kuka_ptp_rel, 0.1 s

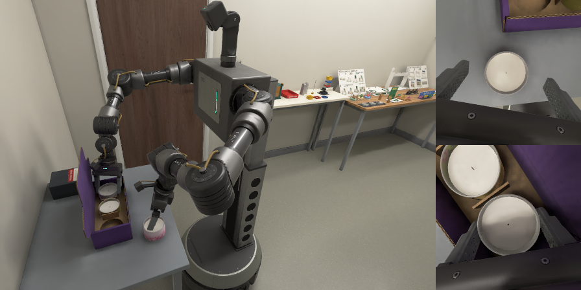R joints 87 8 -122 78 -37 1 -82, 590 -28 884, 15 31 -94, 90 -43 0, 79. L joints 77 43 -99 126 -70 -35 -34, 455 225 926, 32 -12 -94, -35 -94 0, 110. Torso joints 824. Base. Camera 560 874 1608, -42 -75 -51, -89 46 6

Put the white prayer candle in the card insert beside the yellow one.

R: PTP_REL {A1 -0.23, A2 -0.10, A3 -0.04, A4 -0.20, A5 0.11, A6 -0.08, A7 -0.10}
R: GRIP(69.5)
